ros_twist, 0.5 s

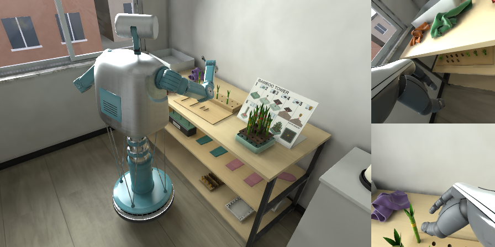R 712 -60 189, 24 65 -72, 94 -34 0, 13, tips 15 27 125, 15 67 125, 7 43 74. L 325 500 58, 0 0 -100, -82 -57 0, 12, tips 15 -27 124, 15 -67 125, 6 -43 74. Base. Camera -726 -954 879, 65 50 -57, 62 -78 2

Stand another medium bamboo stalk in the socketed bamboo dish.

right_twist: {linear: {x: 0.016, y: 0.037, z: -0.023}, angular: {x: 0.00, y: -0.01, z: 0.01}}
right_gripper: {position: 0.012}
right_thumb: {thumb_x: 0.000, thumb_y: 0.000, thumb_z: 0.000}
right_index: {index_x: 0.000, index_y: 0.000, index_z: 0.000}
right_middle: {middle_x: 0.000, middle_y: 0.000, middle_z: 0.000}
left_twist: {linear: {x: 0.000, y: 0.000, z: 0.000}, angular: {x: 0.00, y: 0.00, z: 0.00}}
left_gripper: {position: 0.013}
left_thumb: {thumb_x: 0.000, thumb_y: 0.000, thumb_z: 0.000}
left_index: {index_x: 0.000, index_y: 0.000, index_z: 0.000}
left_middle: {middle_x: 0.000, middle_y: 0.000, middle_z: 0.000}
cmd_vel: {linear: {x: 0.000, y: 0.000}, angular: {z: 0.000}}
